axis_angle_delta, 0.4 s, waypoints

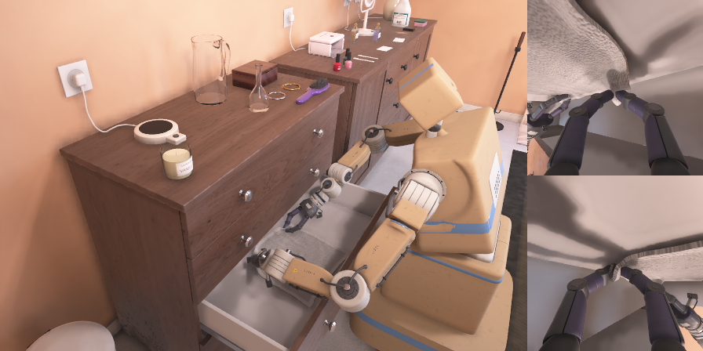R 569 148 15, 45 64 -63, -81 58 1, 3, tips 0 -7 148, 0 12 147. L 563 369 42, 58 -51 -63, 66 75 0, 2, tips 0 9 147, 0 -9 149. Camera 28 1172 1020, 45 -70 -55, -84 -54 1

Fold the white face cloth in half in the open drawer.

right position: -0.3 0.1 0.0; rotation: -0.63 0.68 0.37 0.5; gripper: 0.0; thumb: 0.0 1.2 -0.5; index: 0.0 -1.5 -0.6
left position: 0.0 -0.1 -0.1; gripper: 0.0; thumb: 0.0 -1.2 -0.5; index: 0.0 1.7 -0.8
